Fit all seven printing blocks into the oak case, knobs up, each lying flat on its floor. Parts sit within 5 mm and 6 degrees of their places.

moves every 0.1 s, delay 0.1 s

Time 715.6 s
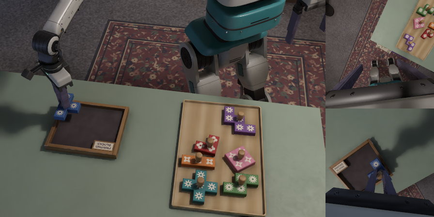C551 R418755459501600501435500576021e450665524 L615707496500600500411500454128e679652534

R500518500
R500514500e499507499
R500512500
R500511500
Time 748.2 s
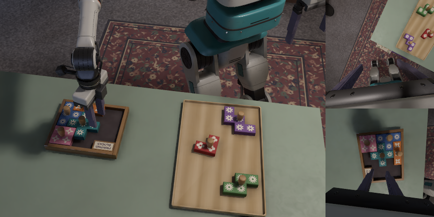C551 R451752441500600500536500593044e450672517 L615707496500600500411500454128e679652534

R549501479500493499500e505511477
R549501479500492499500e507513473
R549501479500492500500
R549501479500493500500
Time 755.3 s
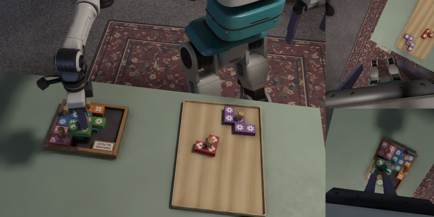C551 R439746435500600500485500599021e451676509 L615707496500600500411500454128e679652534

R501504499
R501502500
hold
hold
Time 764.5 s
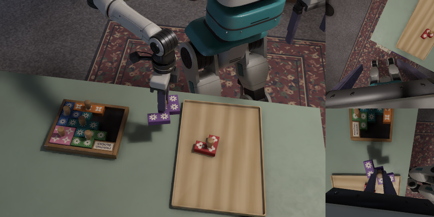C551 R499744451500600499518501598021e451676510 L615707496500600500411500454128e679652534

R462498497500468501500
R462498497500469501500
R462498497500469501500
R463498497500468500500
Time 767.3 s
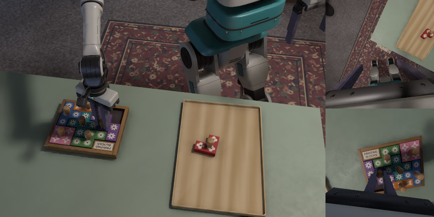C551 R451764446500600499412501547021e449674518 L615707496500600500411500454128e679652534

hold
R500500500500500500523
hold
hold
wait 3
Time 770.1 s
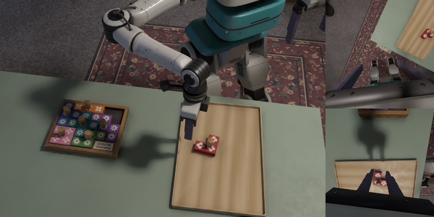C551 R526753432499600501531499595044e468689480 L615707496500600500411500454128e679651534

R530500494499509499500
R519501497
R508504498
R501505499500500500500
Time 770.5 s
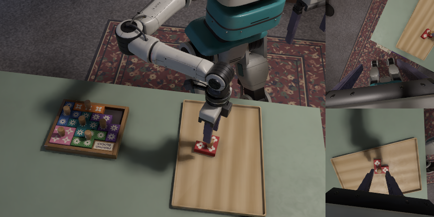C551 R540754430500600501547499588044e477690472 L615707496500600500411500454128e679651534

hold
hold
hold
R498506501
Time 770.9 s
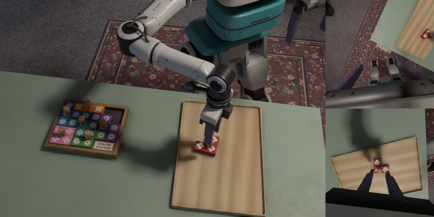C551 R540755430500600501547499588044e478691472 L615707496500600500411500454128e679651534

R497514501499500500500
R498519500
R499520500
R500517500
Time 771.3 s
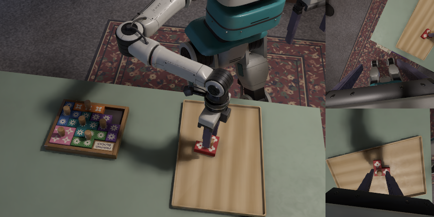C551 R539761430500600500547500588044e477692473 L615707496500600500411500454128e679652534

R500513500
hold
R500502500
hold
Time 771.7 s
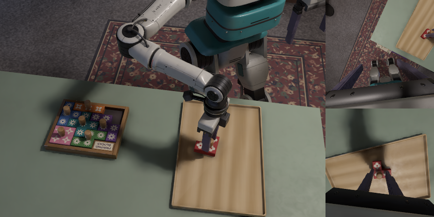C551 R539766430500600500547500588044e477694473 L615707496500600500411500454128e679652534

hold
R500500500500500500460
R500500500500500500460
R500500500500500500460
R500500500500500500467
hold
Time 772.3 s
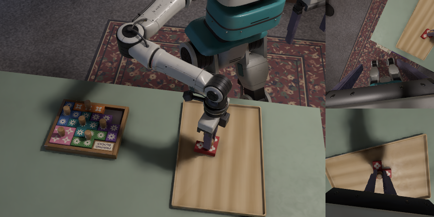C551 R539766430500600500547500588021e477694473 L615707496500600500411500454128e679652534

hold
R500498500
R500489500
R499478500
R497467501
R493460503500498500500
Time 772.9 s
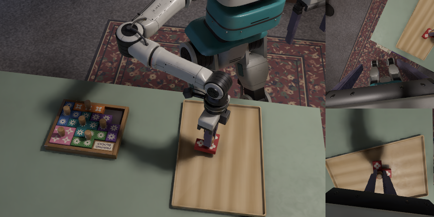C551 R539761430500600499547500588021e477692473 L615707496500600500411500454128e679652534

R479466508500491500500
R466477514501483500500
R459487517501476500500
R458494517500472500500
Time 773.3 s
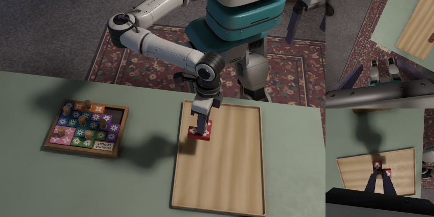C551 R530747433500600499534500594021e470687479 L615707496500600500411500454128e679652534

R458498517501471500500
R458498517501471501500
R459498517500471501500
R459498518500470500500
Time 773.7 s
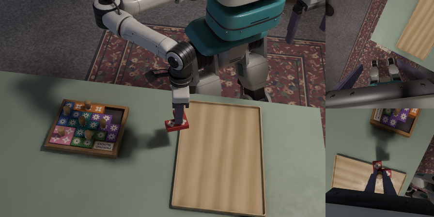C551 R511745440501600500491500600021e458682494 L615707496500600500411500454128e679652534

R458498517501470500500e485491537
R458498517501470500500e488495536
R458497517500470501500
R458497517500471501500
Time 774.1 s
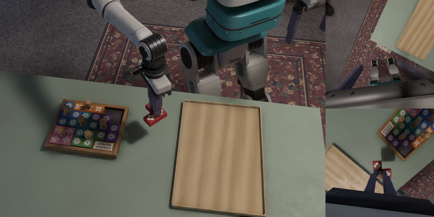C551 R493744448501600500448501586021e451678511 L615707496500600500411500454128e679652534

R458498517500471501500
R458498517500471500500
R459498517501473501500
R461500516501476501500
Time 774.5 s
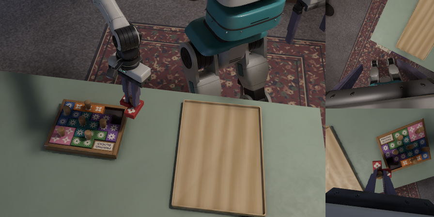C551 R474743455501600500416501555021e448674526 L615707496500600500411500454128e679652534

R469505512500485501500
R479509508500494500500e500502512
R489509504500498500500
R497508501
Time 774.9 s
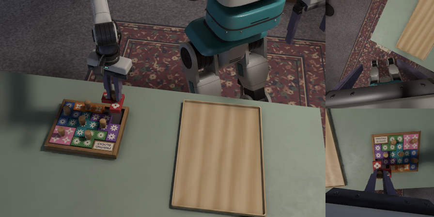C551 R460745460501600500406501534021e448673534 L615707496500600500411500454128e679652534

R500507500500500501500
R501505500
hold
hold
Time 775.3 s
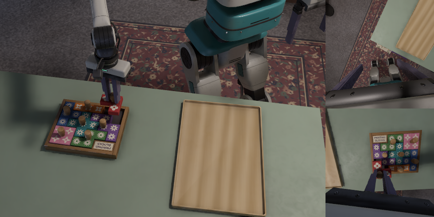C551 R459748461500600500406500533021e448673535 L615707496500600500411500454128e679652534

R500500500
hold
R500502500
R501510499
R501518499
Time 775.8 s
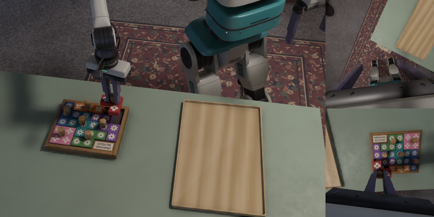C551 R459749461500600500406500533021e448673535 L615707496500600500411500454128e679652534

R501523499
R500523500
R499519500
R500514500e499505500
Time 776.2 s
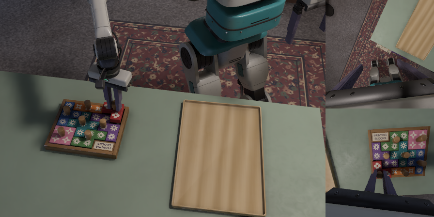C551 R460759460500600501406500533021e448674533 L615707496500600500411500454128e679652534

R500512500
R500511500
R500507500
hold
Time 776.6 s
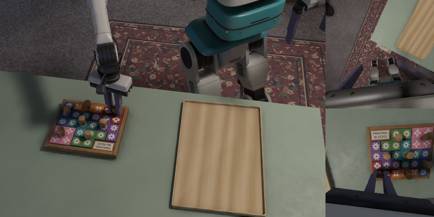C551 R460764460500600500406500533021e448675531 L615707496500600500411500454128e679651534

hold
R500501500500500500524
hold
hold
hold
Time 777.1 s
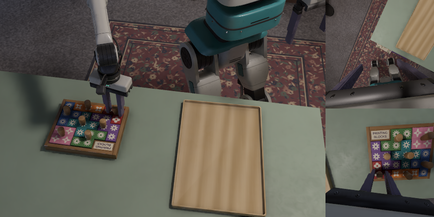C551 R460765460500600500406500533044e448675531 L615707496500600500411500454128e679651534

R500498500
R500490500
R500479500
R502468501
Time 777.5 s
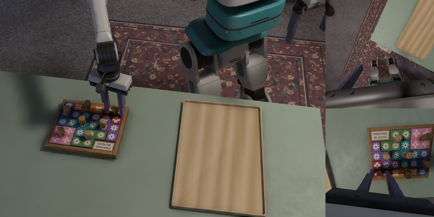C551 R460761460500600500406500533045e448675532 L615707496500600500411500454128e679651534

R504461504
R509458510e501497514
R515460516e501499518
R520467521
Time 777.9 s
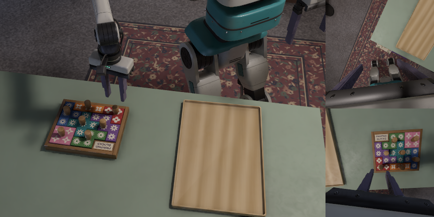C551 R463744463500600500406500533045e448673536 L615707496500600500411500454128e679652534

R521474523
R518482520
R513490514
R507496507
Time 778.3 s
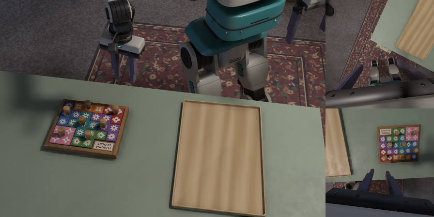C551 R470734472500600499406500533045e449672544 L615707496500600500411500454128e679652534

hold
hold
R500500500
hold
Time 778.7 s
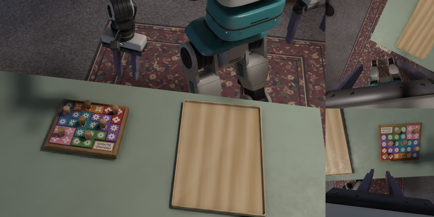C551 R472733473500600500406500533045e449671545 L615707496500600500411500454128e679652534

hold
hold
hold
hold
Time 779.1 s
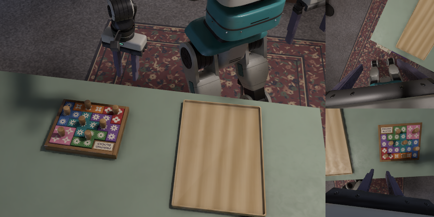C551 R472733473500600500406500533045e449671545 L615707496500600500411500454128e679652534

done
